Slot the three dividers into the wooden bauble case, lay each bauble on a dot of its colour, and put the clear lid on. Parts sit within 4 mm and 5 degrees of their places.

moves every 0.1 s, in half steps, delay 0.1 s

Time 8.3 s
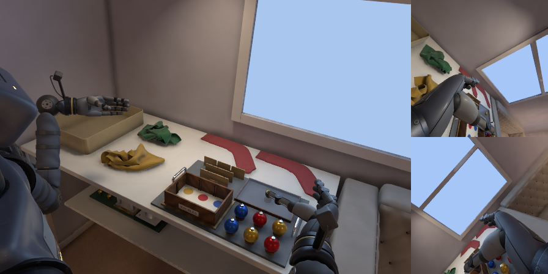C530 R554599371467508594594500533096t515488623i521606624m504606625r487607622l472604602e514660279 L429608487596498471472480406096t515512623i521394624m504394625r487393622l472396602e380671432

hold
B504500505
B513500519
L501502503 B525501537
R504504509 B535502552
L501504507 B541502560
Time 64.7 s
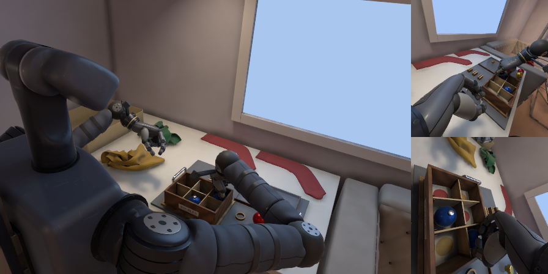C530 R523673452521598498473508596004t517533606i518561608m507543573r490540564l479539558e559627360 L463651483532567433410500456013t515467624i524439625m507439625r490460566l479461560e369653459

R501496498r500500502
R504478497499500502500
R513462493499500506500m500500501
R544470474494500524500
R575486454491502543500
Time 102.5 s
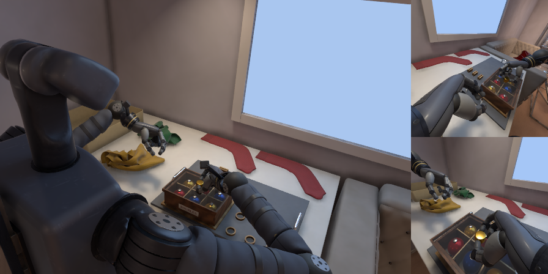C530 R504666453443579524518484597012t518528607i517564608m506545563r490543556l478541551e561635345 L463651483532567433410500456013t515467624i524439625m507439625r490460566l479461560e369653459

R500512500t500502499i500497499
Rt500499500i500501500
Rt500497500i500502500
Rt500496501i500503500
Rt499495501i499504500
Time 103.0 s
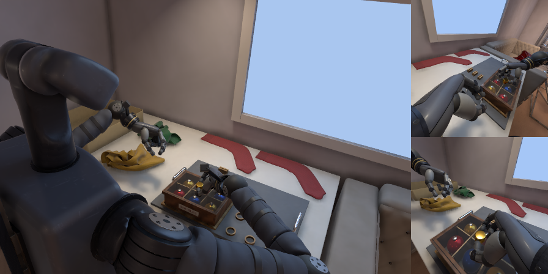C530 R503667454443579524518484597015t518526607i517566608m506545563r490543556l478541551e560636345 L463651483532567433410500456013t515467624i524439625m507439625r490460566l479461560e369653459

Rt499497499i499505499m500499505r500500503l500499502
Rt499499499m500499506r500499504l501498505
Ri500501500m500500506r500498507l500499504
Rm500500506r500499504
Rm500500505r500500503l500500502
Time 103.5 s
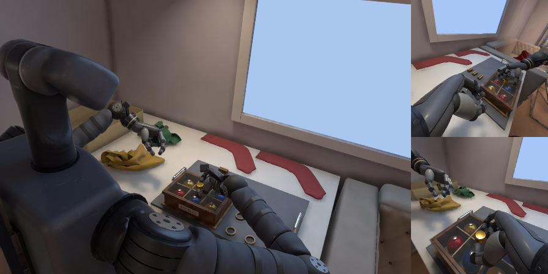C530 R503668453443579524518484597021t517522607i517571608m506544569r490541562l478540555e560636345 L463651483532567433410500456013t515467624i524439625m507439625r490460566l479461560e369653459

Rm500499504r500500502
hold
R498496499m500500501r500500502l500500502
R498476499r500500502
R502452496
R518434480r500499501l501500501
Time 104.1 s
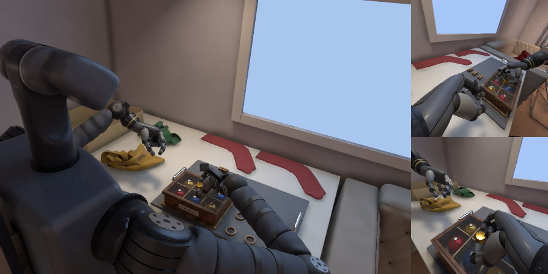C530 R503666453443579524518484597020t517522607i517571608m506543574r490541565l478540558e560635345 L463651483532567433410500456013t515467624i524439625m507439625r490460566l479461560e369653459

R535426460
R548426444e523442440
R552436437
R545450447
R532466462
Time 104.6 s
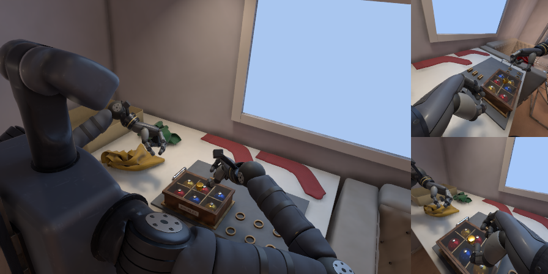C530 R513647442443579524518483597020t517522607i517571608m506544574r490540566l479540559e566623333 L463651483532567433410500456013t515467624i524439625m507439625r490460566l479461560e369653459

R517482482
hold
hold
hold
hold
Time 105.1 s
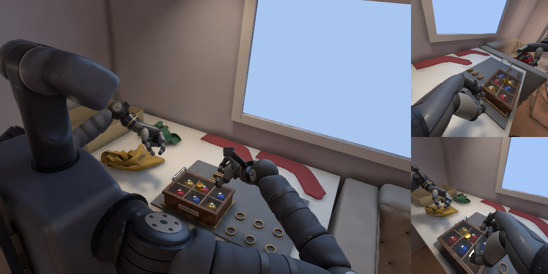C530 R517642437443579524518484597020t517522607i517571608m506544574r490540566l479540559e566619326 L463651483532567433410500456013t515467624i524439625m507439625r490460566l479461560e369653459

hold
hold
hold
hold
hold
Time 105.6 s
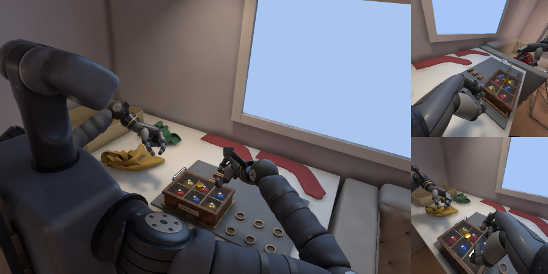C530 R517642437443579524518484597020t517522607i517571608m506544574r490540566l479540559e566620327 L463651483532567433410500456013t515467624i524439625m507439625r490460566l479461560e369653459

hold
